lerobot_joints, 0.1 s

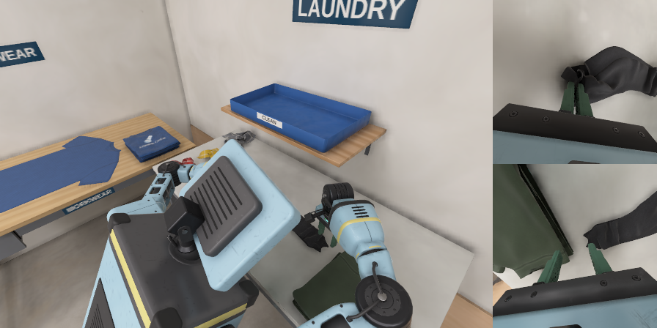R joints 142 24 -100 82 -72 90 -113, 571 -120 138, 0 1 -100, 17 98 1, 50. L joints 111 58 -79 115 72 -68 62, 557 227 32, 41 -24 -88, 0 -97 26, 5. Torso joints 321. Base. Camera 55 -384 860, 47 65 -59, 79 -62 -6
{"right_j1.pos": 141.8, "right_j2.pos": 24.3, "right_j3.pos": -99.5, "right_j4.pos": 82.3, "right_j5.pos": -72.4, "right_j6.pos": 90.3, "right_j7.pos": -113.3, "right_grip.pos": 46, "left_j1.pos": 110.9, "left_j2.pos": 57.8, "left_j3.pos": -78.9, "left_j4.pos": 115.2, "left_j5.pos": 71.6, "left_j6.pos": -68.3, "left_j7.pos": 61.8, "left_grip.pos": 5, "t1.pos": 321.1, "forward.pos": 0.0, "left.pos": 0.0, "turn_left.pos": 0.0}

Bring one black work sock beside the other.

{"right_j1.pos": 141.8, "right_j2.pos": 24.2, "right_j3.pos": -99.5, "right_j4.pos": 82.2, "right_j5.pos": -72.4, "right_j6.pos": 90.3, "right_j7.pos": -113.3, "right_grip.pos": 46, "left_j1.pos": 110.9, "left_j2.pos": 57.8, "left_j3.pos": -78.9, "left_j4.pos": 115.2, "left_j5.pos": 71.7, "left_j6.pos": -68.2, "left_j7.pos": 61.7, "left_grip.pos": 0, "t1.pos": 321.1, "forward.pos": 0.1, "left.pos": 15.2, "turn_left.pos": 0.0}
